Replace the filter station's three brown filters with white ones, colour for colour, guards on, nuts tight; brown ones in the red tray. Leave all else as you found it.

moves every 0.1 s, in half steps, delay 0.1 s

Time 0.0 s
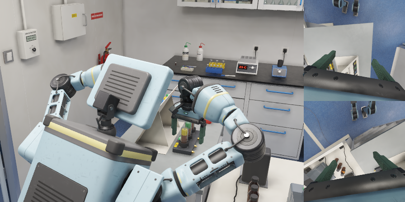C521 R537643522499600500419499558110e576614461 L472650589501600500419500559110e398617598

hold
R500496500e504506506 L500496500e503506503
R498486499e509514519 L500486500e511514511
R498474499e513514527 L500472500e513510514
R500462500e510502528 L500462500e513498510
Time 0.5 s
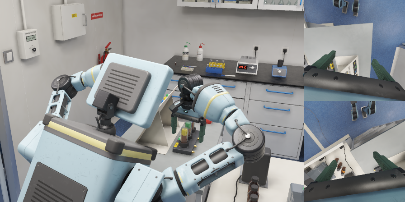C521 R536641521499600500419499558110e577615463 L472648589501600500419500559110e399618599

R500450500e504492526 L499450497503500499500e515488506
R498446499503500499500e499480519 L499446497e516484503
R498452499e497470507 L498450499e513480501
R499454497e494460500 L500452500e510472498
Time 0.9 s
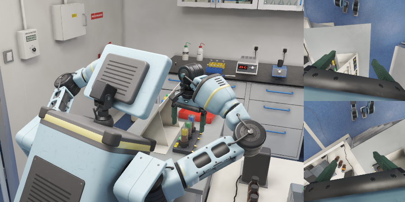C521 R536630521500600502419499558110e578614468 L472637588501600502419500559110e402616600

R498458499e493460495 L500458500e506472496
R498466499e495464496 L501466498e503476497
R500462500e493460495 L499462497e502470494
R501458498e492458492 L500458500501500498500e499464491
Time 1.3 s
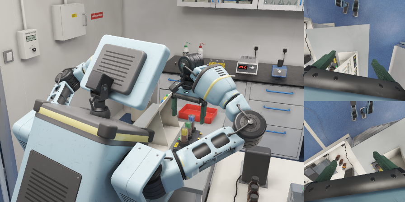C521 R536621521500600501419499558110e576605468 L472628588501600501419500559110e404611600

R499466497e493466495 L500466500e499468493
R498466499e493466495 L498466499e498466490
R500458500501500498500e489456491 L500458500e497458486
R500458500e488456488 L500458500e498456484
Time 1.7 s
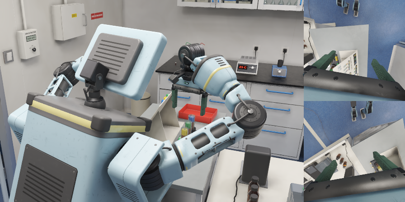C521 R536612521500600502419499558110e575597466 L471619588502600502419501559110e403603598

R500462500e487460490 L500464500e496460483
R502466501e485464489 L500466500e497462481
R503476503499500502500e484466487 L501476503499500502500e498466480
R503488503497500501500e485472485 L503488503e496474479
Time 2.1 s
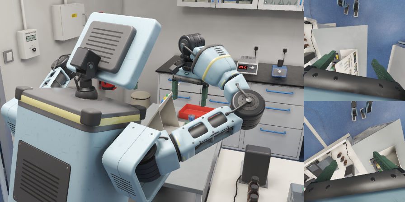C521 R536604521501600502419499558110e572588464 L471610588502600502419501559110e403594594

R505502504497500501500 L505504504497500501500
R503506503 L503508503
R501506503499500502500 L501508503499500502500
hold
